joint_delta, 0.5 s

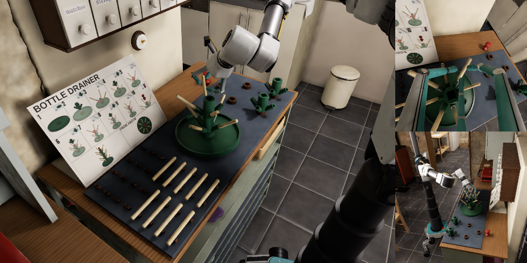R joints 91 57 -119 137 41 -102 -119, 500 -340 217, 41 -53 -74, -88 -45 -16, 30, tips 0 -17 199, 20 12 199, -20 12 200. Torso joints 532. Camera 333 480 723, 17 -73 -66, -97 -23 0

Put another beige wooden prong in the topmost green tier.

R513339673323845517643509t500492500i502501500m498501500 T498
